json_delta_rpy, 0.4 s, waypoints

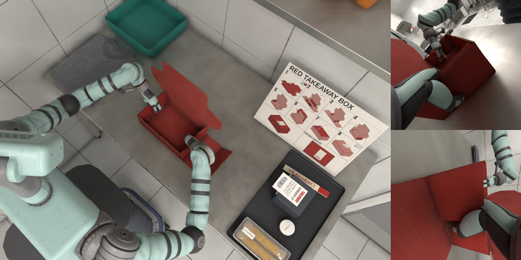R 543 -114 18, 53 0 -85, 0 100 0, 0, tips 14 39 101, 17 49 105, 4 47 104. L 534 131 26, 0 -5 -100, 0 100 -5, 8, tips 14 -32 102, 19 -52 105, 4 -54 105. Base. Camera 188 -396 1185, 31 25 -92, 65 -76 1

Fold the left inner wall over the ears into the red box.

{"right": {"position": {"x": 0.5, "y": -1.5, "z": -7.5}, "rotation": {"roll": 0.0, "pitch": -1.3, "yaw": 0.0}, "thumb": {"thumb_x": 2.1, "thumb_y": 17.7, "thumb_z": -9.7}, "index": {"index_x": -0.2, "index_y": -16.9, "index_z": -7.8}, "middle": {"middle_x": 0.1, "middle_y": -6.2, "middle_z": -2.6}}, "left": {"position": {"x": -0.3, "y": -1.7, "z": -3.6}, "rotation": {"roll": 0.0, "pitch": 0.1, "yaw": -0.1}, "grip": 0.01, "thumb": {"thumb_x": 3.0, "thumb_y": -26.6, "thumb_z": -14.0}, "index": {"index_x": -2.5, "index_y": 21.0, "index_z": -9.1}, "middle": {"middle_x": 0.0, "middle_y": 8.4, "middle_z": -3.5}}, "base": {"forward": -0.1, "left": -0.1, "turn_left": 0.0}}
